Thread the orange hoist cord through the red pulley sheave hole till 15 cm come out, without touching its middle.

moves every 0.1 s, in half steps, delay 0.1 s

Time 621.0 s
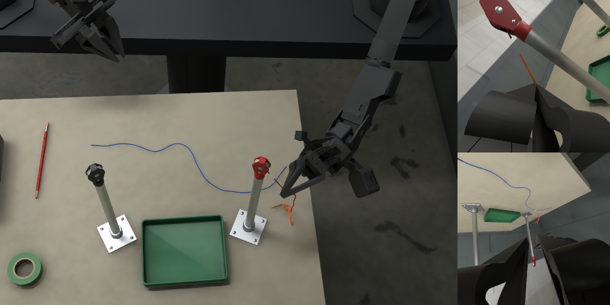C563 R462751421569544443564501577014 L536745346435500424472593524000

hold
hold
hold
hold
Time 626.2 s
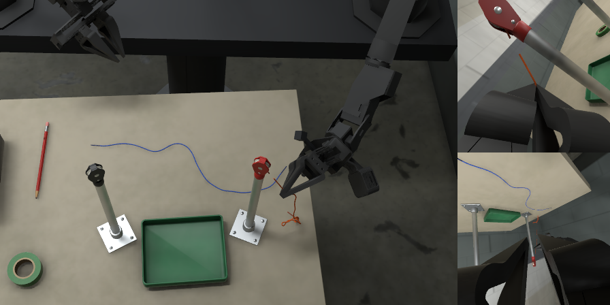C563 R462751421569544443564501577014 L536745346435500424472593524000

hold
hold
hold
hold
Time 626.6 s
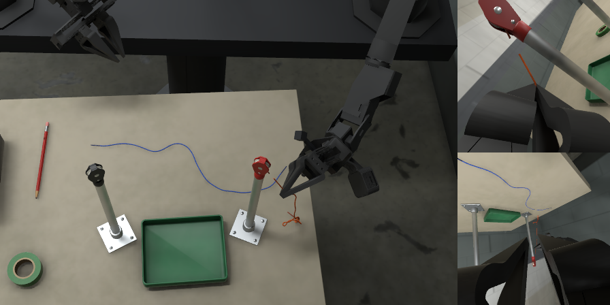C563 R462751421569544443564501577014 L536745346435500424472593524000

hold
hold
hold
hold
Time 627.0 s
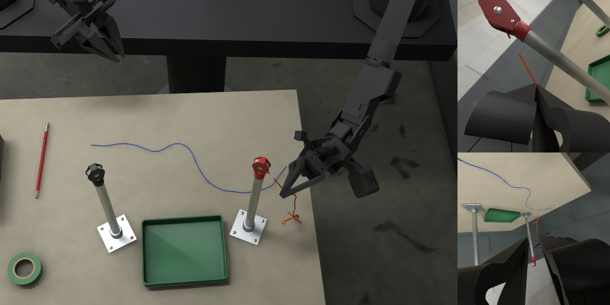C563 R462751421569544443564501577014 L536745346435500424472593524000

hold
L525498487
L530494485499494498500
L537488481500492496500
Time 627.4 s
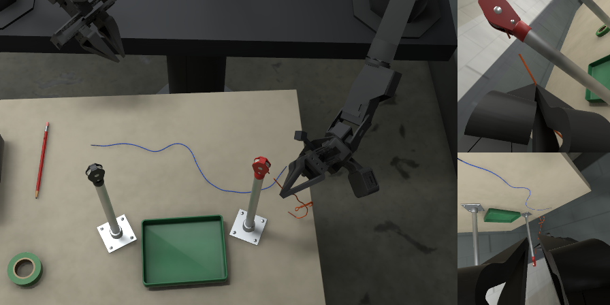C563 R462751421569544443564501577014 L536745346435500424472593524000

L545482477500490496500
L552474474497488495500
L558462473495486496500
L562456471494486496500
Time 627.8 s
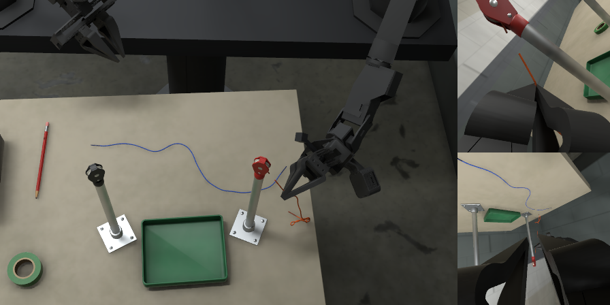C563 R462751421569544443564501577014 L537746345436503423474593525000

L564454472493486495500
L564452472493486495500
L564448472493486495500
L564446472494486496500
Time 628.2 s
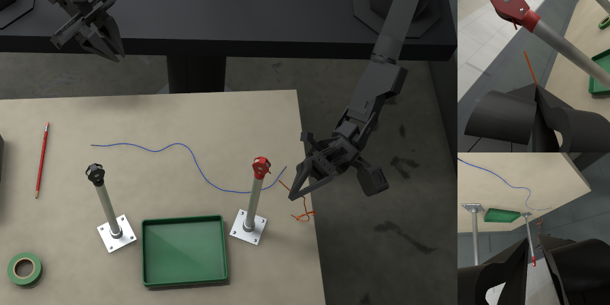C563 R462751421569544443564501577014 L540744344438504422476594524000

L564442472492484497500
L566442471492484497500
L566438471
L566436471492486497500
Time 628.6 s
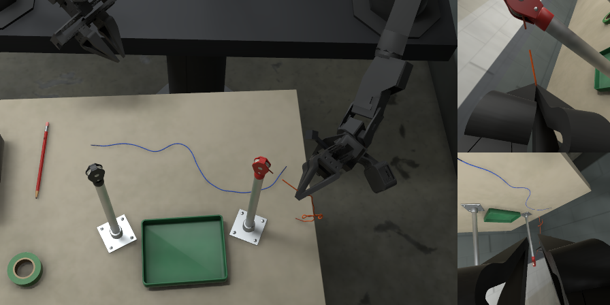C563 R462751421569544443564501577014 L542740343440505420478595522000

L569432472490484498500
L567430473490484498500
L565428474488484499500
L565426474488486499500
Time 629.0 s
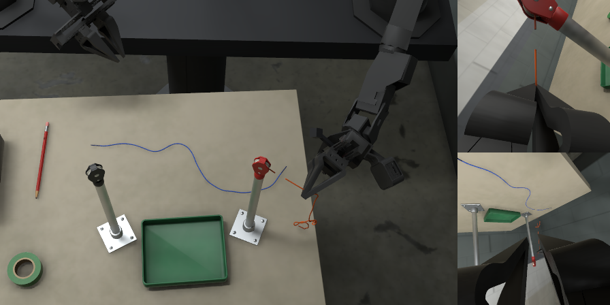C563 R462751421569544443564501577014 L544736342442505419480596521000

L566426475488486499500
L564424476488486499500
L562422477488486499500
L561420478488486499500
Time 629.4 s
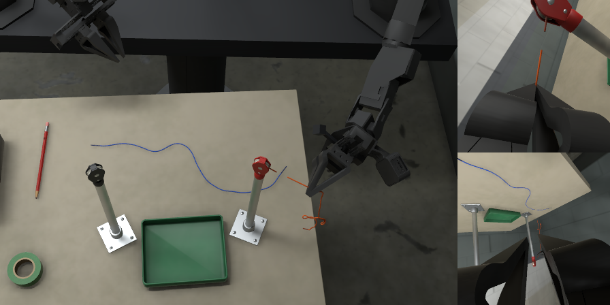C563 R462751421569544443564501577014 L545732342443505418481596519000

L560418481488486499500
L558414482487486500500
L555412481
L552410483487488500500
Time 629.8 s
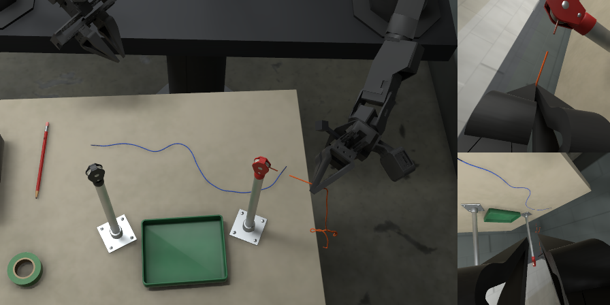C563 R462751421569544443564501577014 L546728341445505417483597517000

L548410484487488500500
L547412487
L547416487486490503500
L547420487
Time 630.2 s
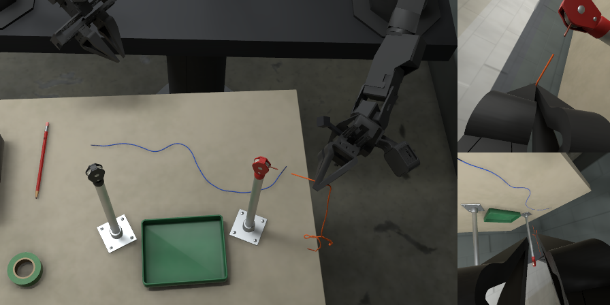C563 R462751421569544443564501577014 L546724341446505416484598515000

L549422486
L549426486488490504500
hold
hold
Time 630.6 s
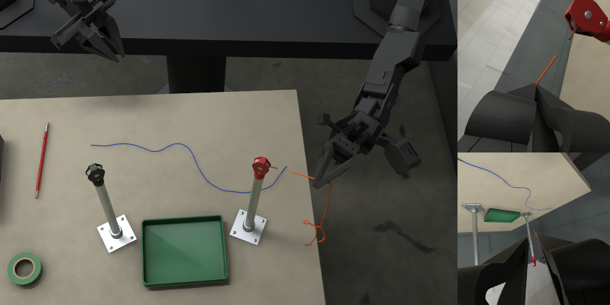C563 R462751421569544443564501577014 L546722341446504416485598514000

hold
hold
hold
L533438494489494505500
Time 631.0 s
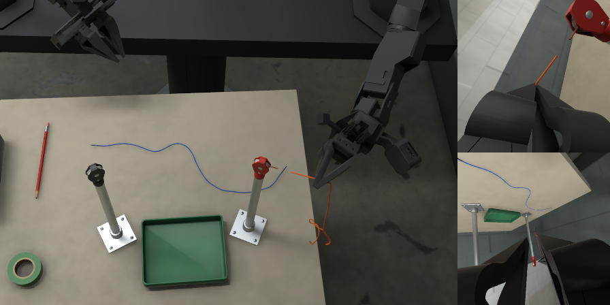C563 R462751421569544443564501577014 L546722341446504416485598514000

L514442502490498503500
L498446510490502503500
L490446516491504505500
L494442519
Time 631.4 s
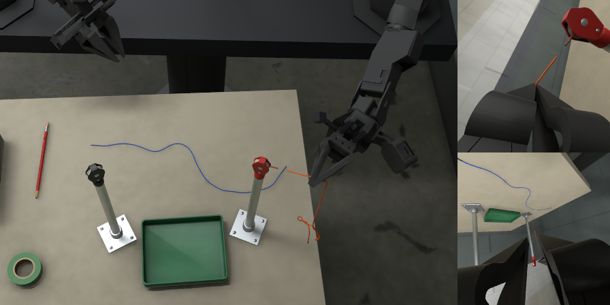C563 R462751421569544443564501577014 L543722342444505417486598515000

L497440520489502505500
L499438521
L501440520
L504440516
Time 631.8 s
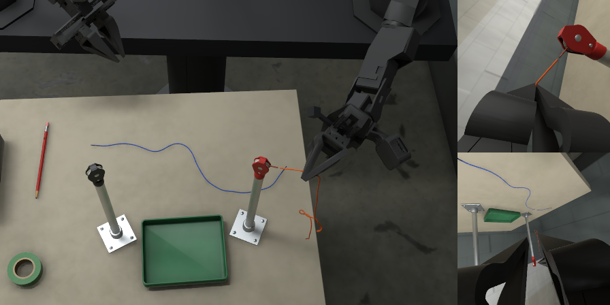C563 R462751421569544443564501577014 L541721344443504418485598515000

L503442514
hold
hold
hold
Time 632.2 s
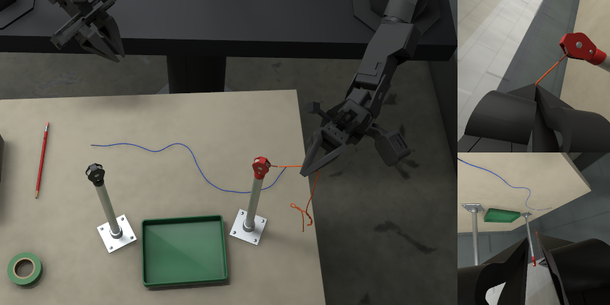C563 R462751421569544443564501577014 L541720345443503418485598514000

hold
hold
hold
hold
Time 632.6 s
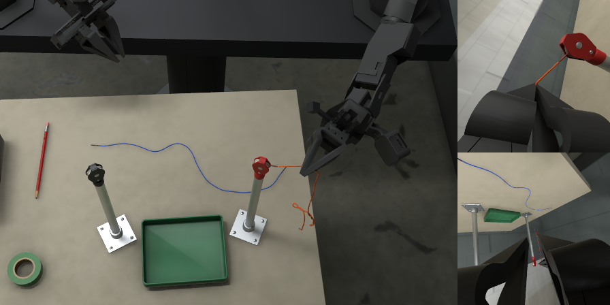C563 R462751421569544443564501577014 L541720345443503418485598514000

hold
hold
hold
hold
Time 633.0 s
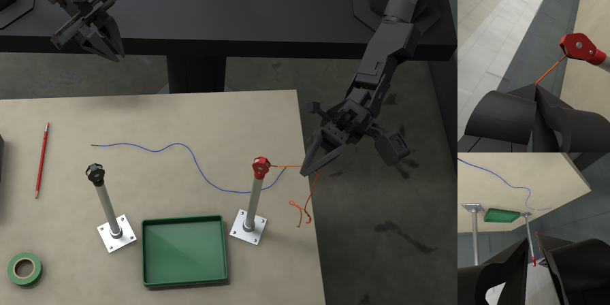C563 R462751421569544443564501577014 L541720345443503418485598514000

hold
hold
hold
hold
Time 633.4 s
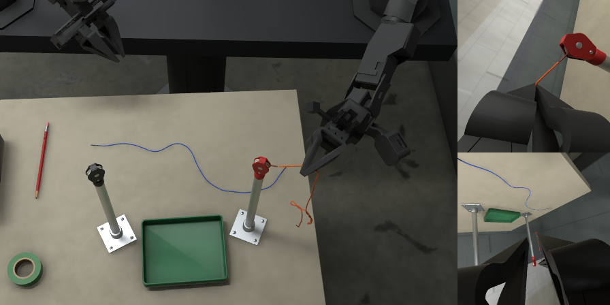C563 R462751421569544443564501577014 L541720345443503418485598514000

hold
hold
hold
hold
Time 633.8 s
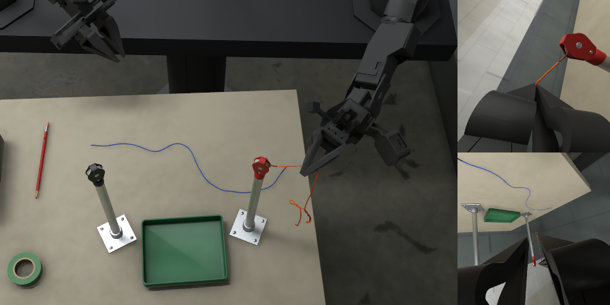C563 R462751421569544443564501577014 L541720345443503418485598514000

hold
hold
hold
hold
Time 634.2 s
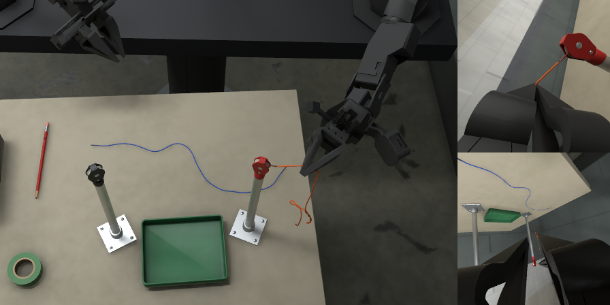C563 R462751421569544443564501577014 L541720345443503418485598514000

hold
hold
hold
hold
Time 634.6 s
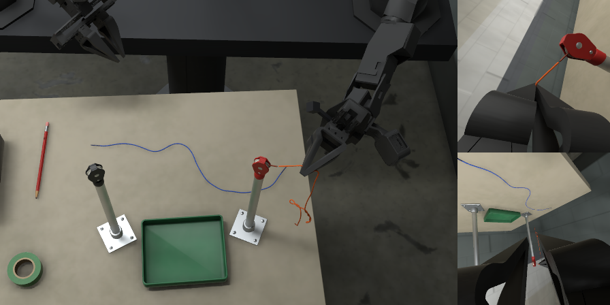C563 R462751421569544443564501577014 L541720345443503418485598514000

hold
hold
hold
hold
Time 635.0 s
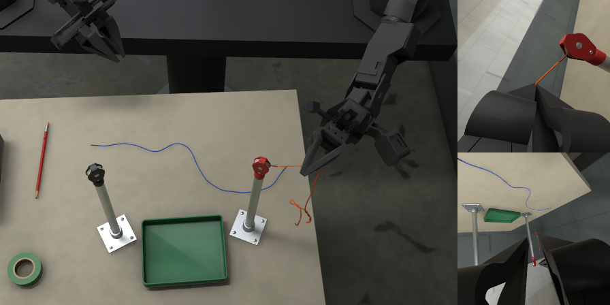C563 R462751421569544443564501577014 L541720345443503418485598514000

hold
hold
hold
hold
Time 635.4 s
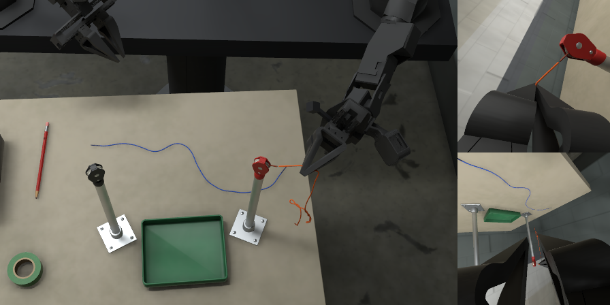C563 R462751421569544443564501577014 L541720345443503418485598514000

hold
hold
hold
hold
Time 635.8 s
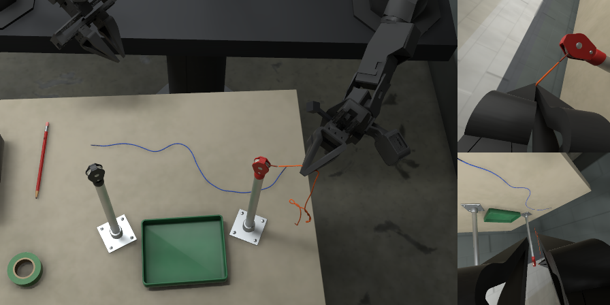C563 R462751421569544443564501577014 L541719345443503418485598514000

hold
hold
hold
hold
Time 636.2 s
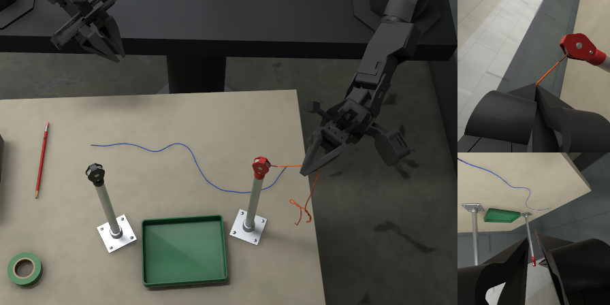C563 R462751421569544443564501577014 L541719345443503418485598514000

hold
hold
hold
hold
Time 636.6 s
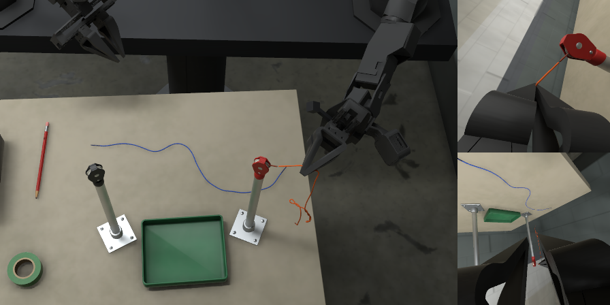C563 R462751421569544443564501577014 L541719345443503418485598514000

hold
L505460504495500507500
L504466503498500510500
L503476501
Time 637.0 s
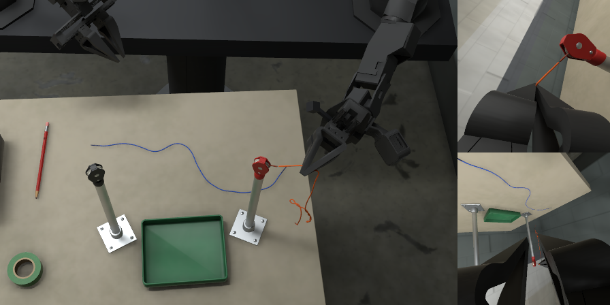C563 R462751421569544443564501577014 L541719345443503418484598515000

L499486498497502504500
L494486496490504494500
L487488497484506486500
L485488497478508480500
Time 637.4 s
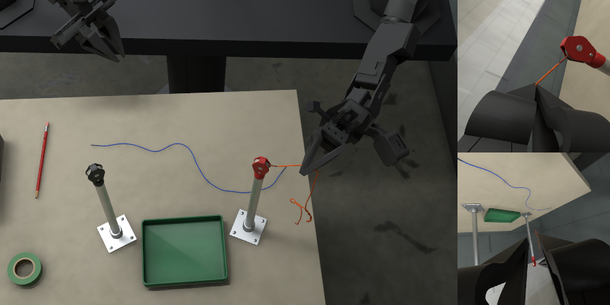C563 R462751421569544443564501577014 L540721345442504419485598515000

L483492497477508478500
L487498500481506480500
L493498499486504485500
L494492501488502490500
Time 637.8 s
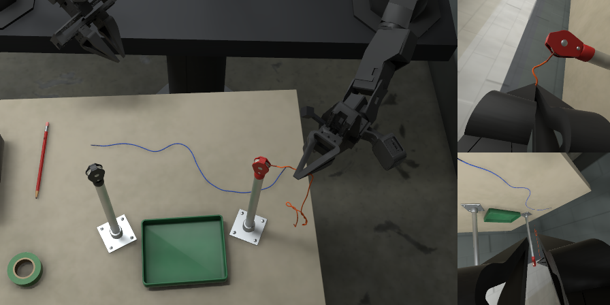C563 R462751421569544443564501577014 L538723344440504420498600507000

L496490502491502496500
L496488502492502497500
hold
L497488504
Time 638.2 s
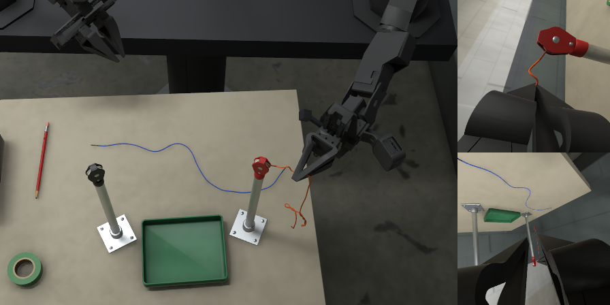C563 R462751421569544443564501577014 L538724344439504421502600503000

hold
hold
hold
hold
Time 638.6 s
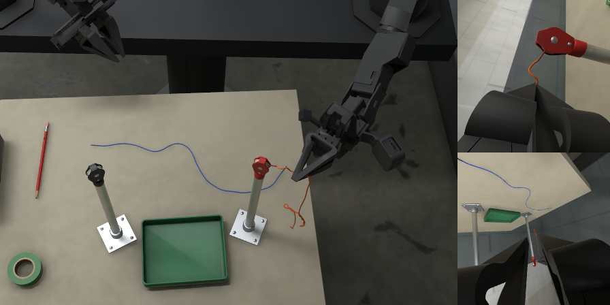C563 R462751421569544443564501577014 L538724344439504421502600503000

hold
hold
hold
hold
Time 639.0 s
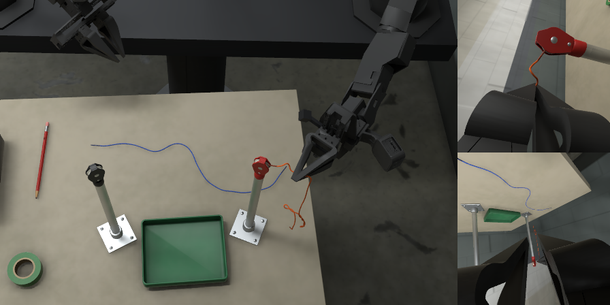C563 R462751421569544443564501577014 L538724344439504421502600503000

hold
L499484503496502502510
L499484503496502502508
hold
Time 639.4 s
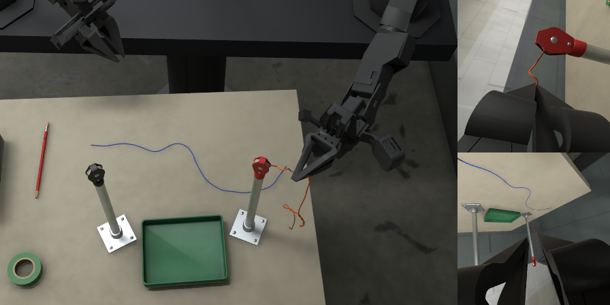C563 R462751421569544443564501577014 L538724344439504421502600503010

L498482501
L498478501
L497474504
L496466505494498501500
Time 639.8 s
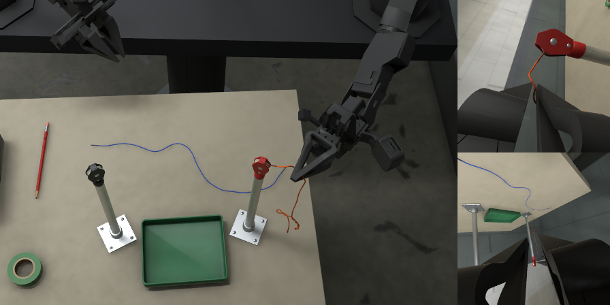C563 R462751421569544443564501577014 L538724345439504421502600503006

L495460507
L492454511492500502500
L489450514491502505500
L488448515
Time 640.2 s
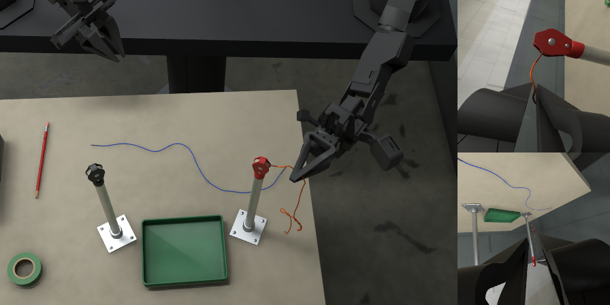C563 R462751421569544443564501577014 L537724345439505421503600504006

L486448516
L482450518
L483450520
L485452519
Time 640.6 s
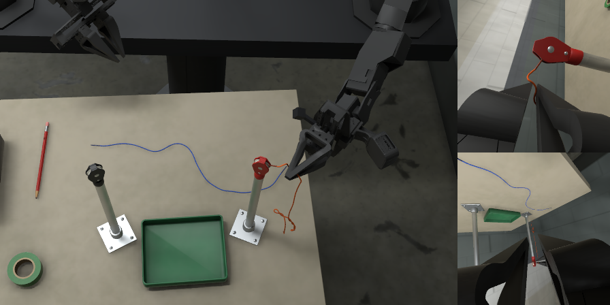C563 R462751421569544443564501577014 L535724346439504421502600503006

L490452516
L494452514
hold
hold
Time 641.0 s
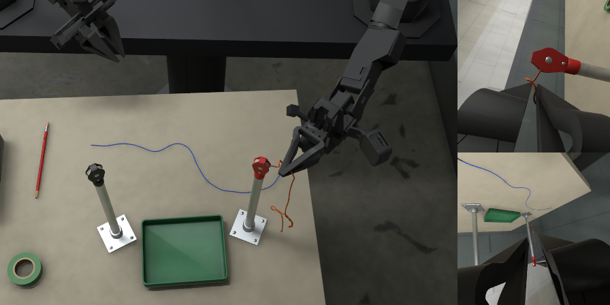C563 R462751421569544443564501577014 L533724347439504421502600503006

L501452511493500504500
hold
hold
hold
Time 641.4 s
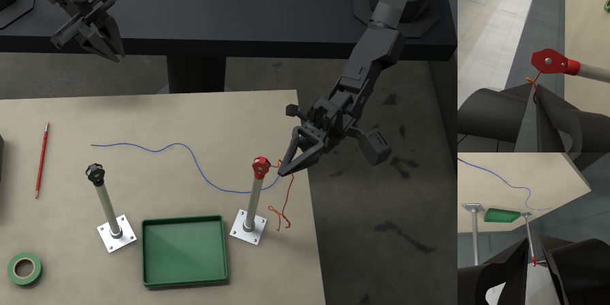C563 R462751421569544443564501577014 L533724347439504421502600503006

hold
hold
hold
hold
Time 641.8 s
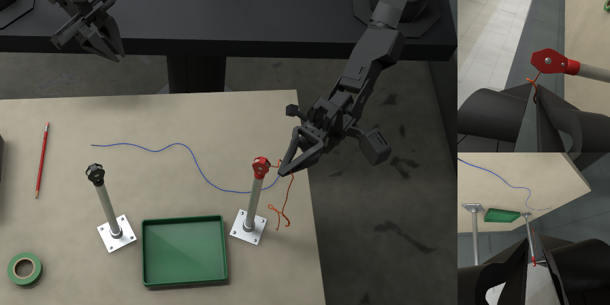C563 R462751421569544443564501577014 L533724347439504421502600503006

hold
hold
hold
hold
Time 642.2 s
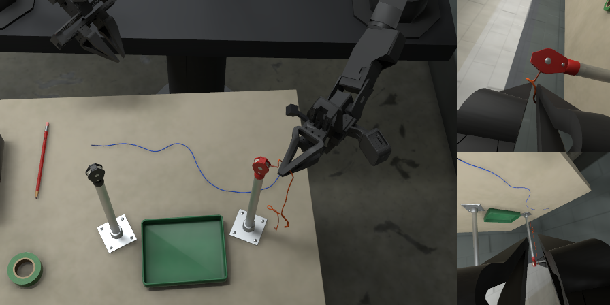C563 R462751421569544443564501577014 L533724347439504421502600503006

hold
hold
hold
hold
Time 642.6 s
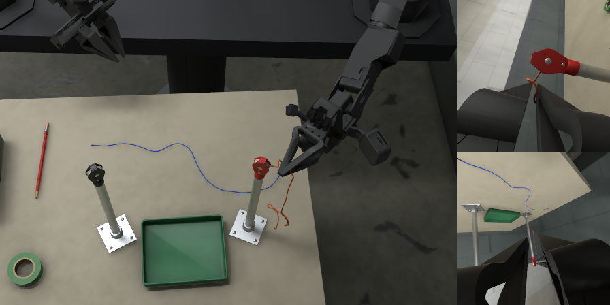C563 R462751421569544443564501577014 L533724347439504421502600503006

hold
hold
hold
hold
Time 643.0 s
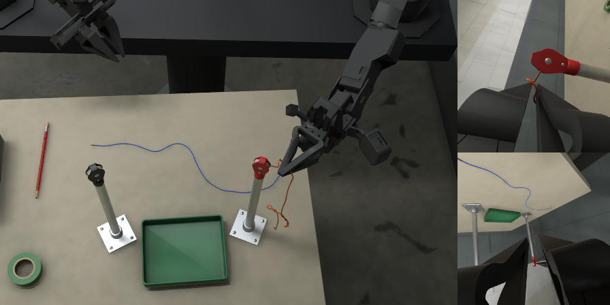C563 R462751421569544443564501577014 L533724347439504421502600503006

hold
hold
hold
hold
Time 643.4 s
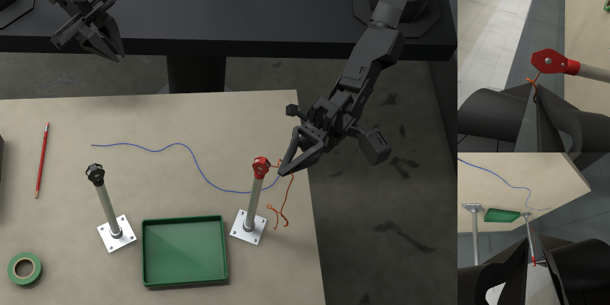C563 R462751421569544443564501577014 L533724347439504421502600503006

hold
hold
hold
hold
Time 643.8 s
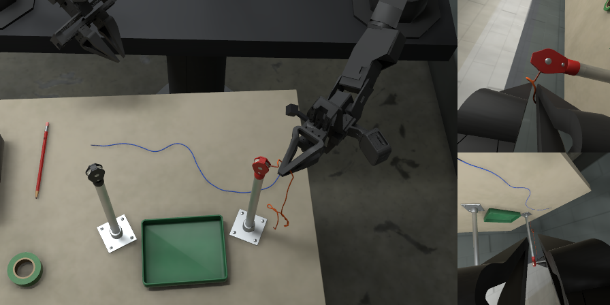C563 R462751421569544443564501577014 L533724347439504421502600503006

hold
hold
hold
hold
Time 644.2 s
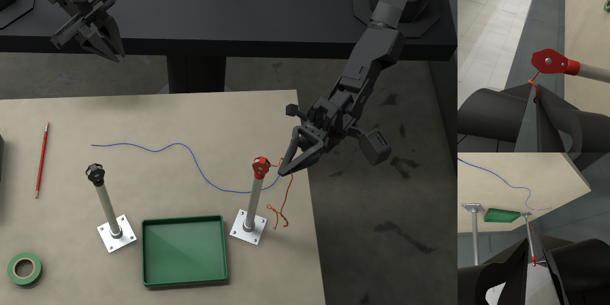C563 R462751421569544443564501577014 L533724347439504421502600503006

hold
hold
hold
hold
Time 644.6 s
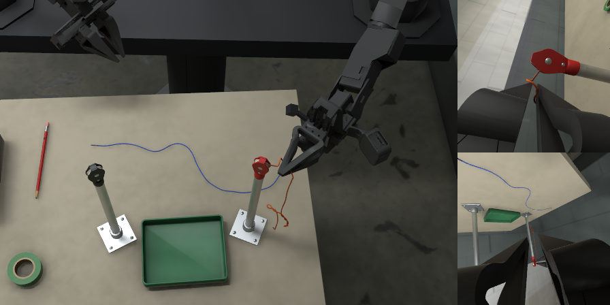C563 R462751421569544443564501577014 L533724347439504421502600503006

hold
hold
hold
hold
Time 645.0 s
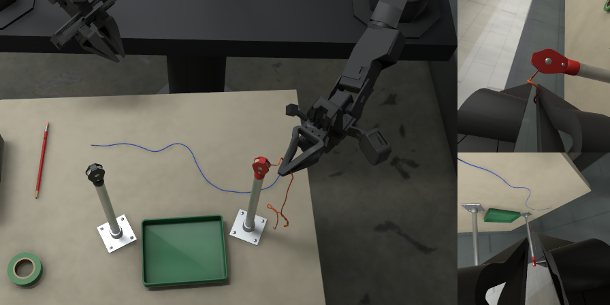C563 R462751421569544443564501577014 L533724347439504421502600503006

hold
L500452509493500504508
L502450508
L502446508490502503500
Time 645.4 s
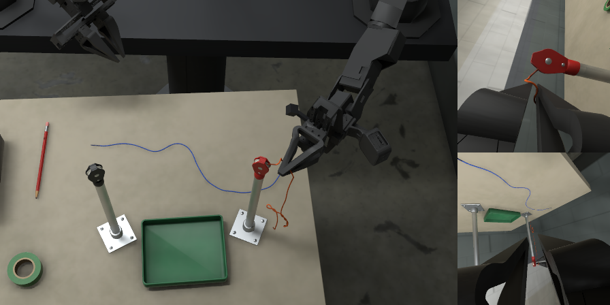C563 R462751421569544443564501577014 L533724347439504421502600503014

L504440507488502504500
L505434504
L510430502
L515430499
